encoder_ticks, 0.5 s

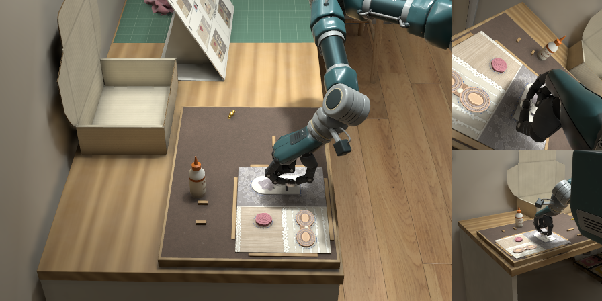R joints 90 38 -111 132 -143 81 -78, 432 -36 834, 1 0 -100, 100 4 1, 10, tips 17 29 107, 18 64 108, 6 44 65, -10 42 58, -22 41 53. Torso joints 627. Base. Camera 507 1067 1833, 4 -77 -63, -100 -3 -3
3067,2481,788,3553,425,2966,1163,10,17,29,107,18,64,108,6,44,65,-10,42,58,-22,41,53,627,0,0,2048

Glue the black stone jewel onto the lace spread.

3014,2256,833,3478,460,3102,1290,0,17,31,105,18,59,106,7,45,65,-11,43,57,-21,41,53,627,0,0,2048
